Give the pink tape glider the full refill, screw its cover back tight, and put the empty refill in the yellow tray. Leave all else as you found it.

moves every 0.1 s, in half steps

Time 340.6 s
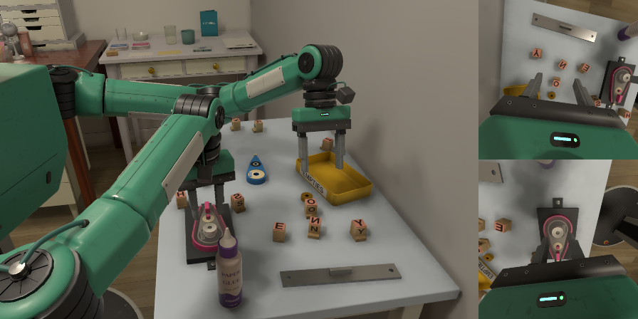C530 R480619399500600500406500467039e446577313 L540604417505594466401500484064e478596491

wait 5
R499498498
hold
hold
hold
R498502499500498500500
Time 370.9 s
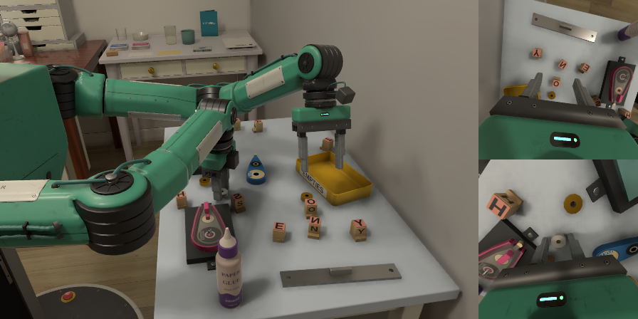C530 R484637443500600500531500595040e453581355 L540604417505594466401500484064e478596491

R499466498
R497452497502504501486
R492444490504512501500
R489444480506522502500
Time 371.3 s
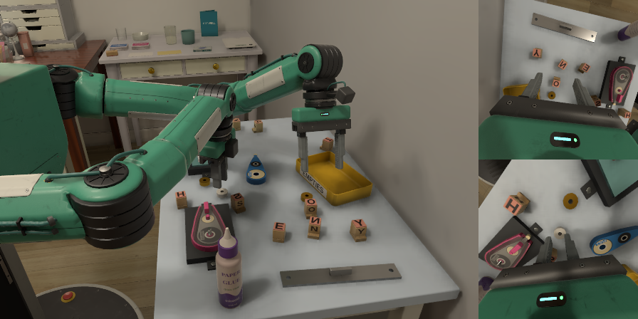C530 R483628441499600502537499593026e453576353 L540604417505594466401500484064e478596491

R484454469512536503500
R480464459515546504500
R477474453516552509500
R477480453516554510500
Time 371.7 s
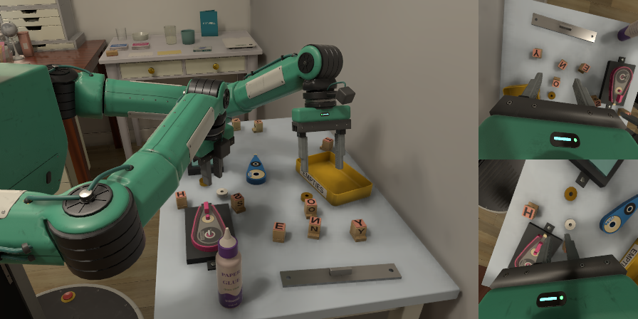C530 R479621433497599513567492574026e452575340 L540604417505594466401500484064e478596491

R477484455515554512500
R475488454515554512500
R476494452515552514500
R477498453514550516500
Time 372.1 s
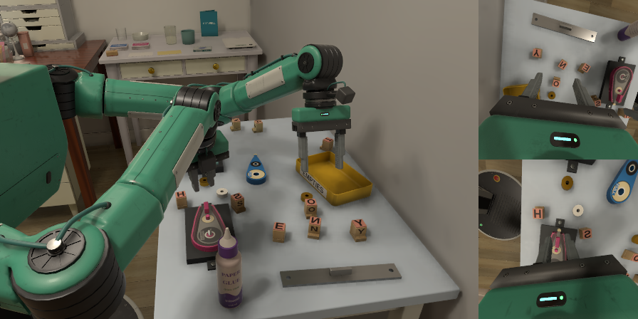C530 R474619423495597525591493542026e449579324 L540604417505594466401500484064e478596491

R480500459514546516500
R483502464510540515500
R488502476508526510500
R493502488505514505500
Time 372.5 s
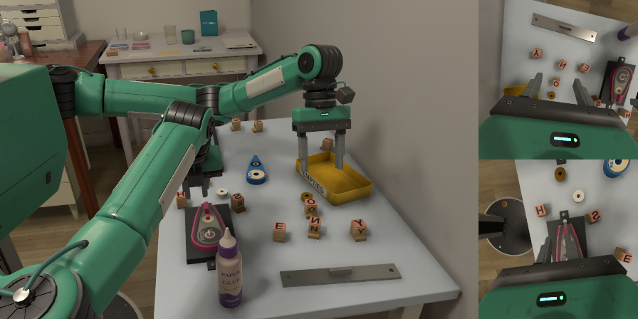C530 R471619417494594534598500517026e446583312 L540604417505594466401500484064e478596491

R495500495
hold
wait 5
R500500500
R503502503
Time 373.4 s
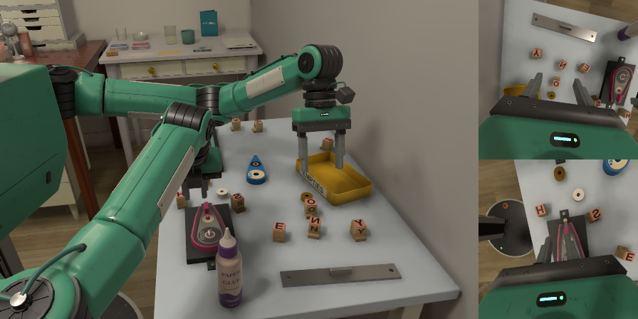C530 R471620416494594534599501516026e445584311 L540604417505594466401500484064e478596491

R511510507
R516516510
R515520512
R513524512499500502500
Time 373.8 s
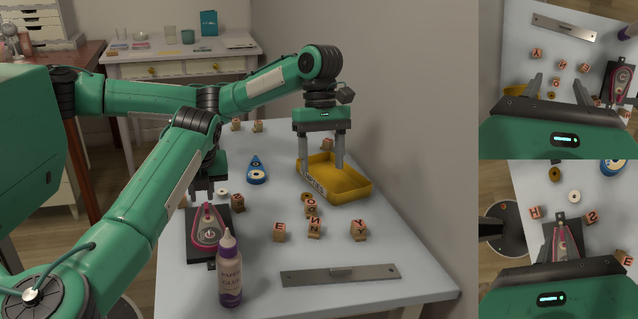C530 R475623418494594534599501516026e446586314 L540604417505594466401500484064e478596491

R509524506
R504522501
R500518500501500498500
R498514499
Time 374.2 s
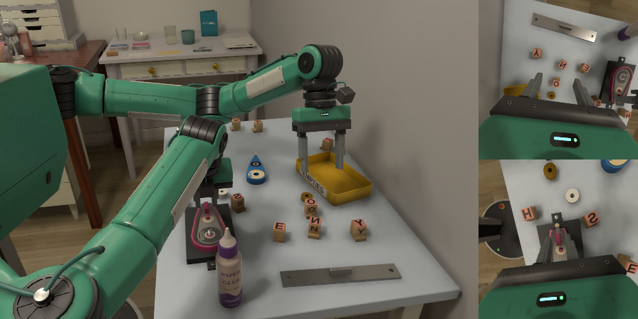C530 R476628419493594534599501516026e446588316 L540604417505594466401500484064e478596491

R496508499
R499504498
R499500498
hold
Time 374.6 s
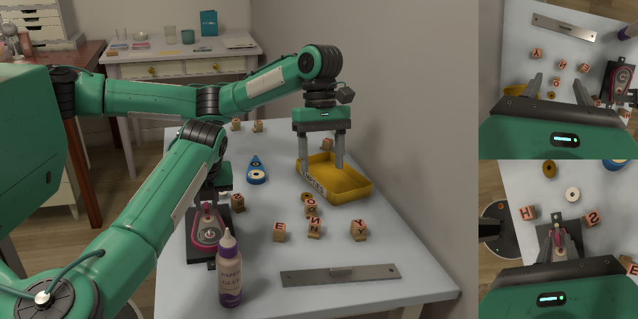C530 R476630419493594534599501516026e446589315 L540604417505594466401500484064e478596491

R496498499500500500482
hold
R498498499
hold
hold
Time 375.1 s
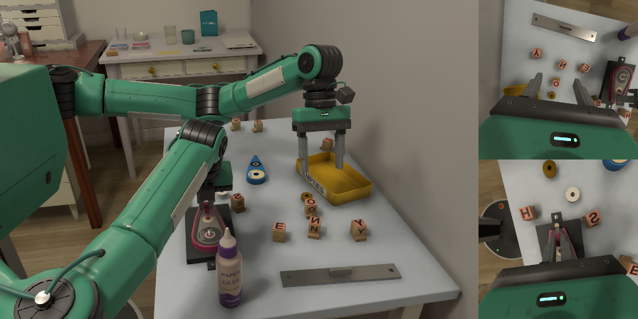C530 R476630419493594534599501516010e446589315 L540604417505594466401500484064e478596491

hold
Le501490504
Le502472515
Le502456525
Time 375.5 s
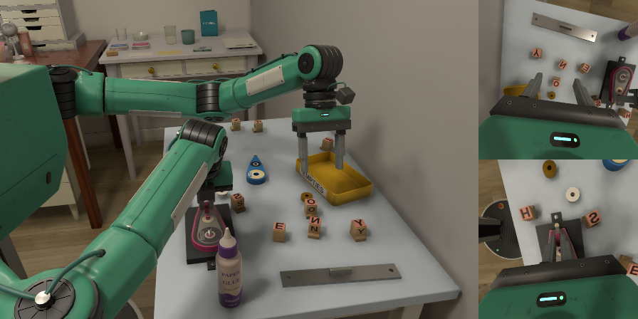C530 R476629419493594534599501516010e446589315 L540604417505594466401500484064e478593493

L497494497e499452527
Le501448521
Le499448518
Le497448518
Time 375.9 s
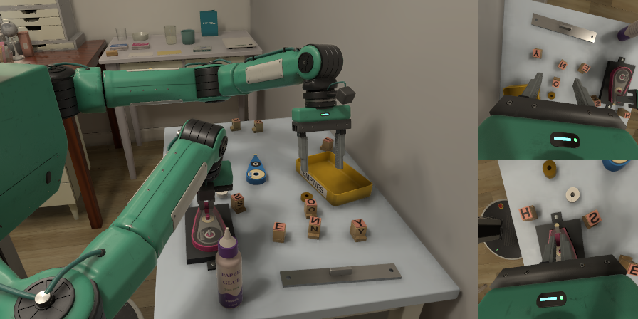C530 R476630419493594534599501516010e446589315 L540604417505594466401500484064e477582499

Re500502500 L498496499e496454514
Le499468504
Re501506504
hold
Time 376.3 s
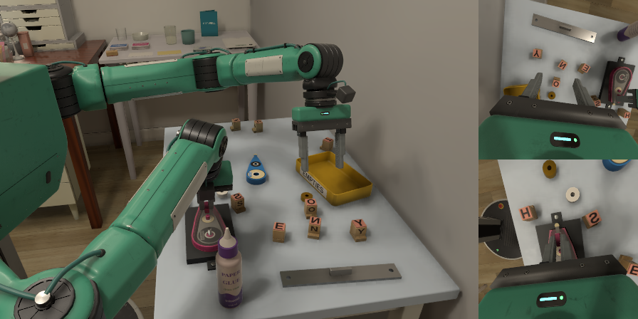C530 R476630419493594534599501516010e446589315 L540603417505594466401500484064e477575501

hold
hold
R498496499
R498494499
R499486498
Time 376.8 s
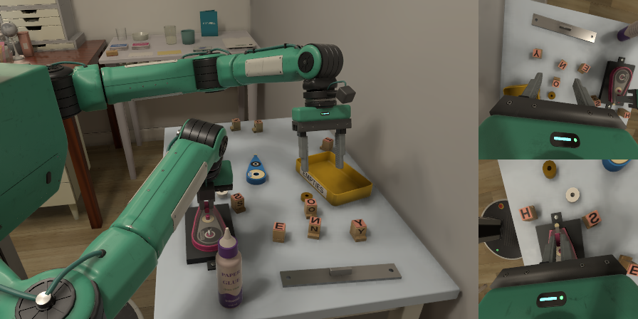C530 R476629420493594534599501516010e446589316 L540603417505594466401500484064e477576501

R497480497 L496498499
R496472499 L490498497
R497464497 L483498495
R495458488 L464496488
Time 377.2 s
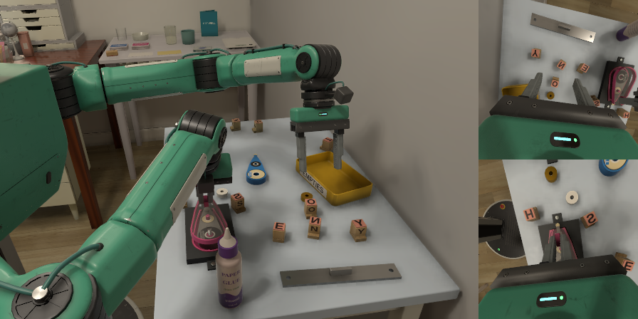C530 R476624419493594534599501516010e447587316 L539604416505594466401500484064e476576502

R492456477498498499500 L445498481
R485460457500496500500 L426500476
R480462437500494500500 L416504473e494506521
R475468423500492500500 L414510473e493504519
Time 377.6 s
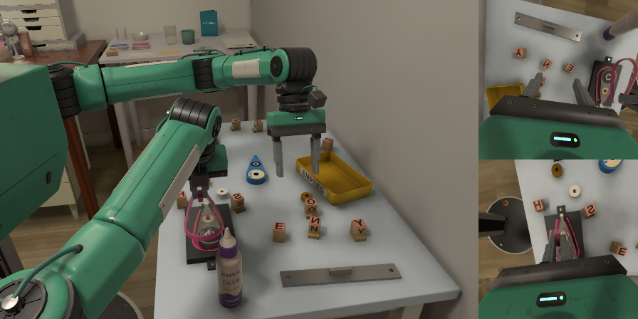C530 R474616411492594533598501519010e444583308 L525604412505594466401500484064e475577506

R474470420500492500500 L415514471500500500500
R474476419500492500500 L414520473
R476476419500492500500 L412526472
R474480419498492501500 L412530472
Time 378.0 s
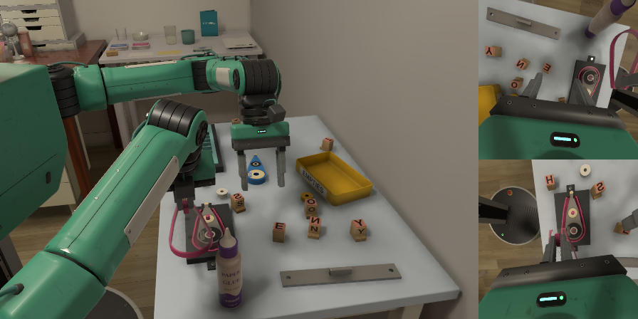C530 R468610394491594533597501525010e436581294 L506609406506594466401500484064e474579509

R476482421498492499500 L416534473
R476486427500492500500 L417538476500500500500e501512498
R479490439499492502500 L422538475
R486494459 L431536479
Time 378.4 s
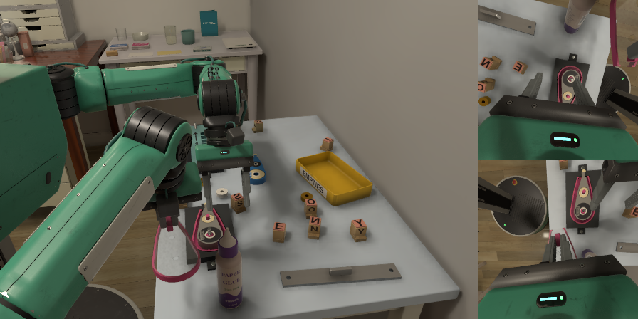C530 R464607378489594532595501530010e427582283 L489617401506594466401501484064e474582509

R493494480 L443532483
R496498493 L461522490
R497498497 L479512494
hold
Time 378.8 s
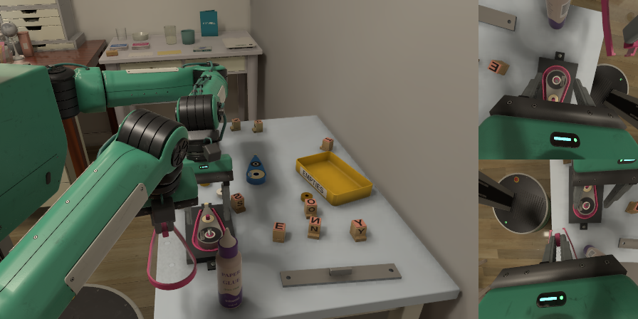C530 R463607375488594532595502531010e426582281 L480622398506594466401500484064e474585508

hold
hold
hold
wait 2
L498502501
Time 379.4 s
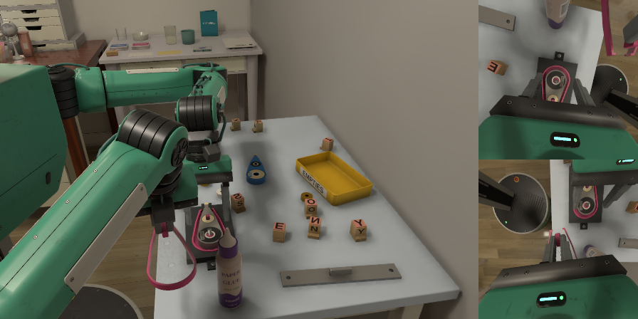C530 R463607375488594532595502531010e426582281 L480622398506594466401500484064e474585508

L497508503
L498520506
L500530506
L498534506502500501500
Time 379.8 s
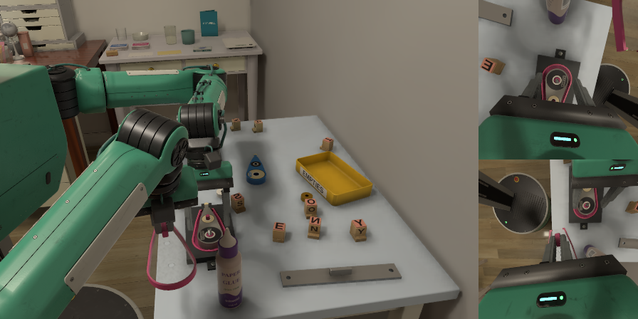C530 R463607375488594532595502531010e426582281 L480628399506594466401500484064e473587509

L499532504
L498526501
L498520501
L498512499
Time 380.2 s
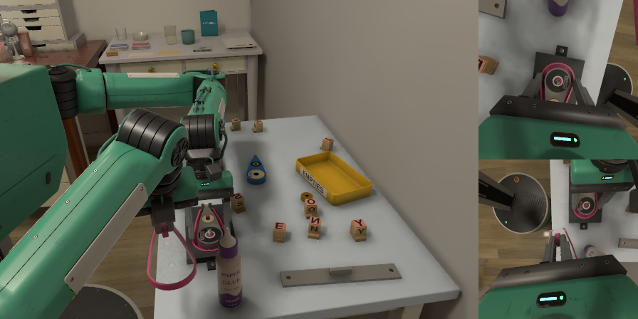C530 R463607375488594532595502531010e426582281 L480633399505594467401500484064e473591509

L500506500
hold
L498498501
L498498501500500500486
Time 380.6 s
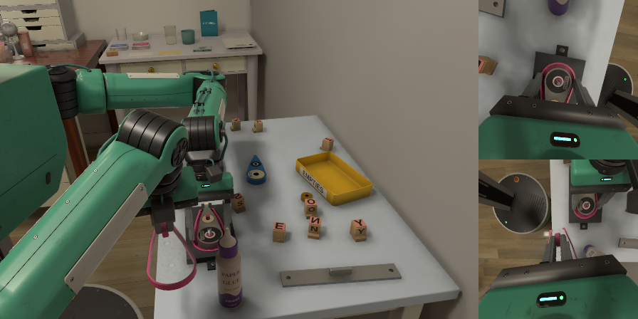C530 R463607375488594532595502531010e426582281 L480634399505594467401500484064e473591509

hold
L498498499
hold
hold
L498498499500500500495
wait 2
L498496501
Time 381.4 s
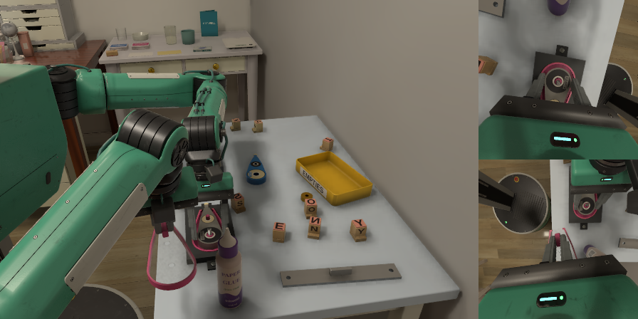C530 R463607375488594532595502531010e426582281 L480634399505594467401500484053e473591509

L498492501
L498484499
L498476499
L498464499
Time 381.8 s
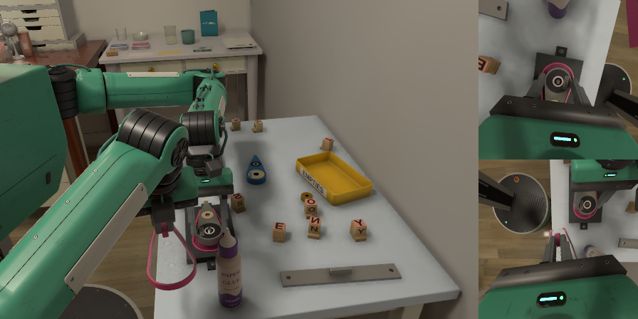C530 R463607375488594532595502531010e426582281 L480630399505594467401500484053e473590509

L499452502
L505446505e502472499
L518446511500498500500e500470506
L537456522500496500500e496476515
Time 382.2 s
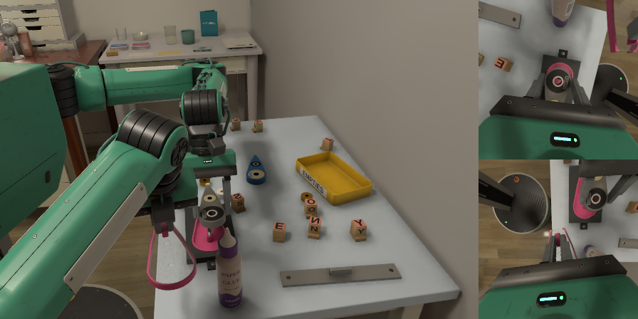C530 R463607375488594532595502531010e426581281 L483619401506594467401500483053e473584509

L555466533500494500500
L570472541500494500500
L577480545501494498500
L580484548501492498500
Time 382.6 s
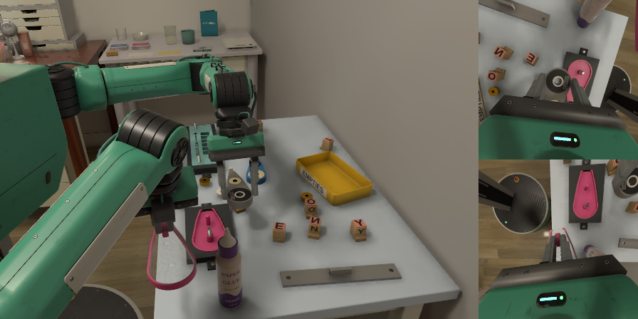C530 R463607375488594532595502531010e426581281 L499614410507594467402500479053e471582515

L580488548500492500500
L580490548500492500500
L579494546501492498500
L579496546501494498500e496496507
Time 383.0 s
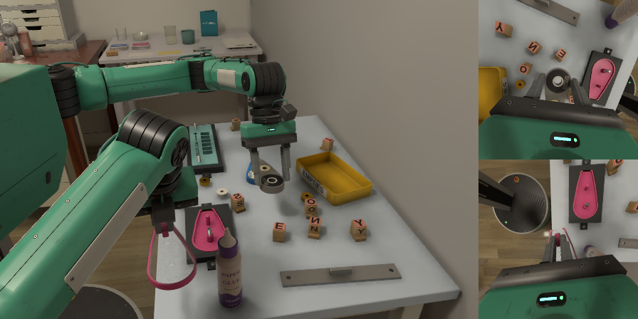C530 R463607375488594532595502531010e426581281 L516613420509594467404500473053e470581518

L579500546501494498500e499492502
L578502548501492498500
L579506546500492500500
L581508546498492499500
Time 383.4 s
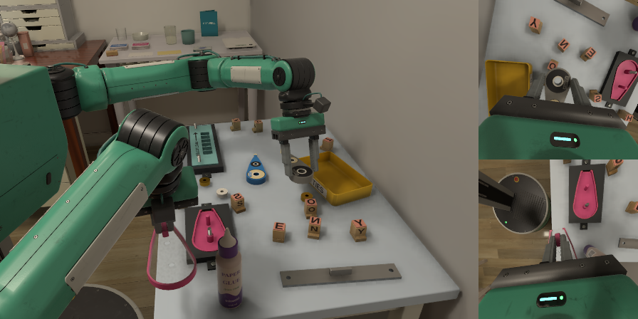C530 R463607375488594532595502531010e426582281 L534614430510594468405499469053e470581518

L579514546499492498500
L579516546501492498500
L577518543501492498500
L570518539501494498500
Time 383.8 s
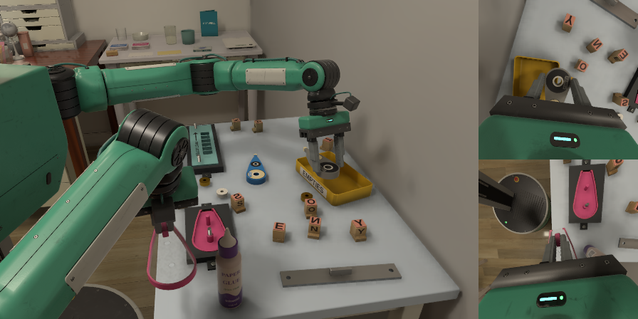C530 R463607375488594532595502531010e426582281 L551618440512594468407500463053e471582514

L559518534501494498500
L539512523
L520506511
L505500503
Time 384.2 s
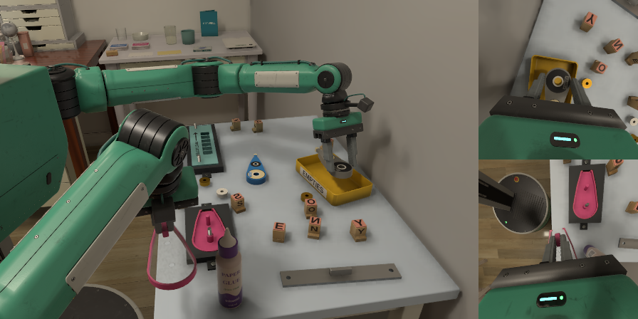C530 R463607375488594532595502531010e426582281 L559621445514594468408500462053e473583510

hold
hold
L499500502
L503504505
L508514508e505502489
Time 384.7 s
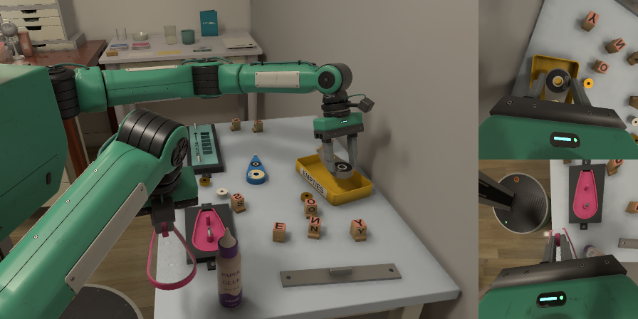C530 R463607375488594532595502531010e426582281 L560621446514594468408500461053e473583510

L510524511500498500500e505502491
L508532510
L506536508
L503536503
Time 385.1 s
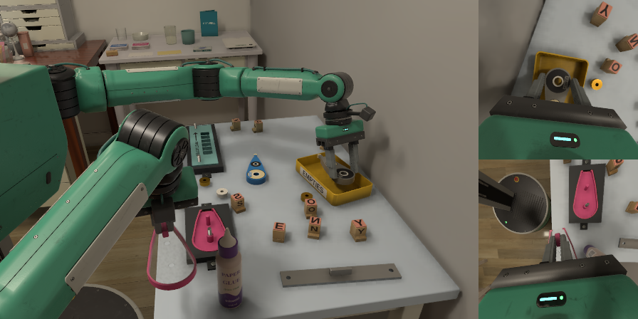C530 R463607375488594532595502531010e426582281 L562628448514594468408500461053e473585510

L500532500
L496524499
L496516499
L498508499
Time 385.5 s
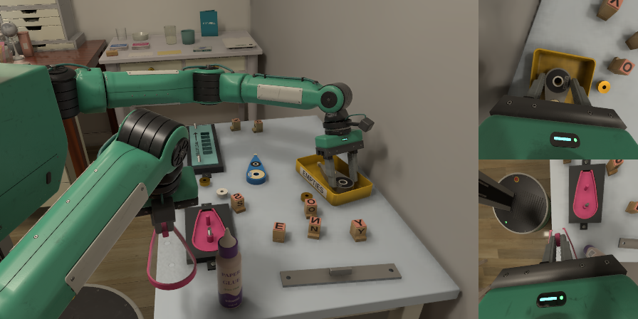C530 R463607375488594532595502531010e426581281 L562634448514594468408500461053e473588510

L498504499
hold
hold
L498500499500500500510
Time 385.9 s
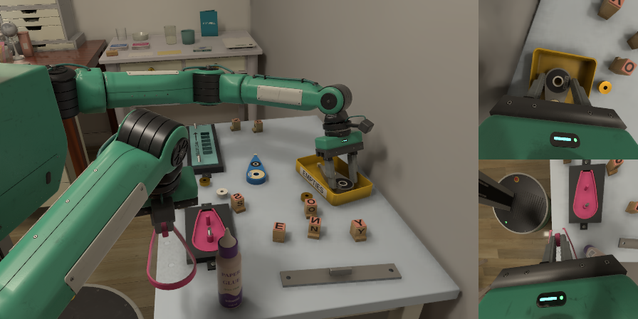C530 R463607375488594532595502531010e426581281 L562635448514594468408500461053e473588510

L498500499500500500508
hold
hold
L496494499
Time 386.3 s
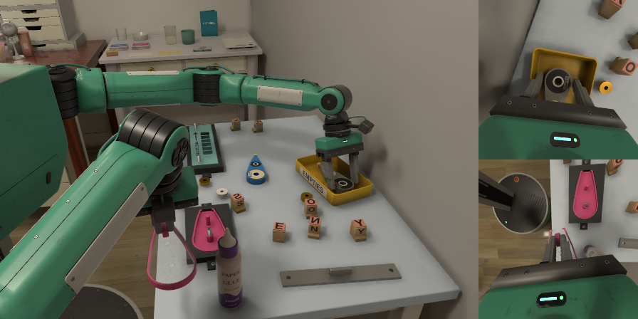C530 R463607375488594532595502531010e426581281 L562635448514594468408500461061e473589509

L498488499
L498474501
L496456499
L489444503502502501490
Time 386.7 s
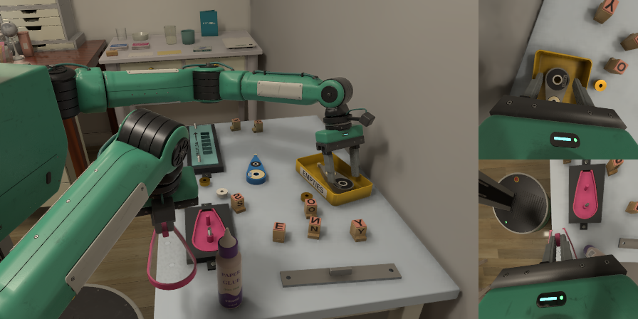C530 R463607375488594532595502531010e426581281 L562629448514594468408500461061e473587510

L479440509504504501500
L459448520508508500500
L440460530510512501500e480478544
L426474536514516502500e471482554
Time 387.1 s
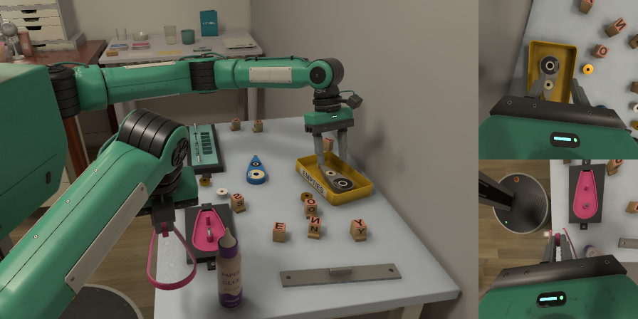C530 R463607375488594532595502531010e426581281 L552619453511596474406502467051e470582516

L419482538514516502500e469488556
L417490540516518502500
L416494542516518502500
L414500541515518504500
